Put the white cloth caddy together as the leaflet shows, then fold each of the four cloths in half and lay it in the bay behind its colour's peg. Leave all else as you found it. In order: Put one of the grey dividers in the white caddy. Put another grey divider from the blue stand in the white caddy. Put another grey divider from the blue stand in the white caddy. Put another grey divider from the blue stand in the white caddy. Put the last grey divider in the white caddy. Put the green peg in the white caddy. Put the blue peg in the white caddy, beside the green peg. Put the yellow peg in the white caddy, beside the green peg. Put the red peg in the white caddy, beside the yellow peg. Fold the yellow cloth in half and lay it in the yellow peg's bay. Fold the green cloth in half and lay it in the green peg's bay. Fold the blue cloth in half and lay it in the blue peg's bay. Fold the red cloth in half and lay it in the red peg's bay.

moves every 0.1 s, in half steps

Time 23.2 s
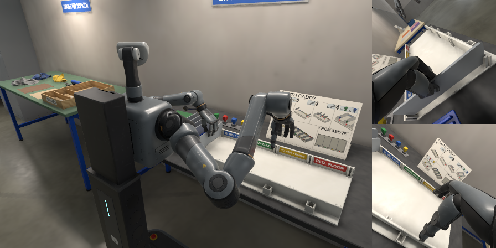C525 R588621464500600500562500579096t517487622i529606623m506607625r482607621e520619388 L524659551501600498427502568000t516462623i524445625m506446624r487447621e422626590

L500508498
L500508500
L500508500
L500508500
L500508500
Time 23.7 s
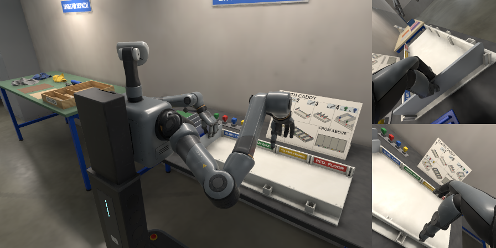C525 R588621464500600500562500579096t517487622i529606623m506607625r482607621e520619388 L524662551502600498427502568000t516462623i524445625m506446624r487447621e422627590

L500508498
L500508498
L500508500
L500508500
L500512500
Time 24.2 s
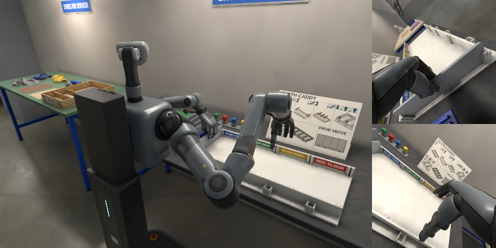C525 R588621463500600501562500579096t517487622i529606623m506607625r482607621e520619388 L524663551502600499427502568000t516462623i524445625m506446624r487447621e422627589

hold
L500512500
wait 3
L500514500
L500516500
hold
L500518500
hold
L500520500
hold
L500522500t505466483i498520491m500509496r500505498
hold
hold
L500520500
L500518500
L500516500
L500514500
